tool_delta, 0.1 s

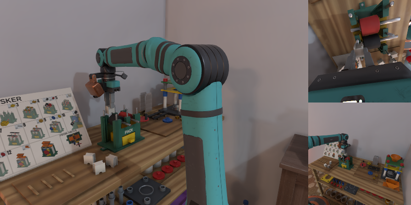R -212 275 983, 0 100 0, 77 0 -64, 24. Base. Camera 464, 0 26 97, 100 0 0

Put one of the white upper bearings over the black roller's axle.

R499500508500500500476 B500500500
